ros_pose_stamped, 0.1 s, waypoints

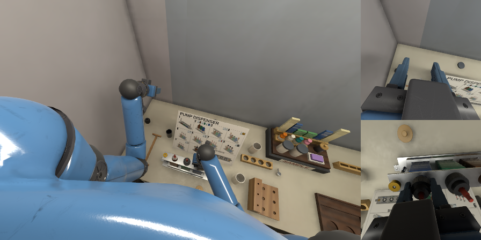R 316 -24 943, 0 0 -100, -12 99 0, 41. L 542 312 1223, 71 3 -70, 4 -100 0, 51. Base. Head 18 58. Camera 95 21 1753, 50 16 -85, 31 -95 0
right_pose: {position: {x: 0.3159, y: -0.0244, z: 0.9431}, orientation: {x: -0.059, y: 0.998, z: 0.000, w: 0.001}}
right_gripper: {position: 0.0410}
left_pose: {position: {x: 0.5424, y: 0.3123, z: 1.2230}, orientation: {x: -0.923, y: -0.016, z: -0.384, w: 0.009}}
left_gripper: {position: 0.0508}
base: {forward: 0.0000, left: 0.0000, turn_left: 0.000}
head: {pan: 0.310, tilt: 1.017}

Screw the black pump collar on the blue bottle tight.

right_pose: {position: {x: 0.3161, y: -0.0243, z: 0.9431}, orientation: {x: 0.180, y: 0.984, z: 0.000, w: 0.000}}
right_gripper: {position: 0.0332}
base: {forward: 0.0006, left: 0.0000, turn_left: 0.000}
head: {pan: 0.308, tilt: 1.017}
